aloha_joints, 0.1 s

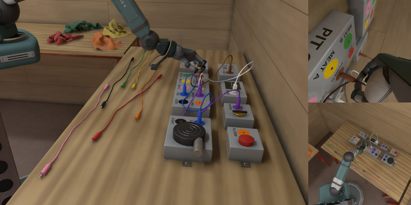R joints 36 54 93 -35 -72, 631 -451 91, 20 -86 -47, 97 23 0, 0, tips 17 35 107, 19 52 108, 6 43 74. Torso joints 681. Base. Camera -119 -1151 481, 53 71 -46, 81 -59 0
[0.631, 0.949, 1.622, -0.611, -1.260, 0.00, 0.017, 0.035, 0.107, 0.019, 0.052, 0.108, 0.006, 0.043, 0.074, 0.681, 0.000, 0.000, 0.000]

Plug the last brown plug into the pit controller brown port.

[0.632, 0.949, 1.621, -0.611, -1.260, 0.00, 0.018, 0.044, 0.102, 0.021, 0.044, 0.103, 0.006, 0.043, 0.071, 0.681, 0.000, 0.000, 0.000]
